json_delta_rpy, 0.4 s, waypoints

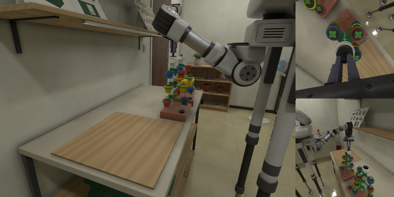R 594 -279 409, 0 0 -100, -87 50 0, 12. Base. Camera 329 758 434, 37 -88 -30, -92 -39 1

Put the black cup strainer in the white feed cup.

{"arm": {"position": {"x": -0.2, "y": 0.8, "z": -9.3}, "rotation": {"roll": -0.1, "pitch": 0.0, "yaw": 0.0}, "grip": 0.08}, "base": {"forward": -0.2, "left": -0.2, "turn_left": 0.0}}
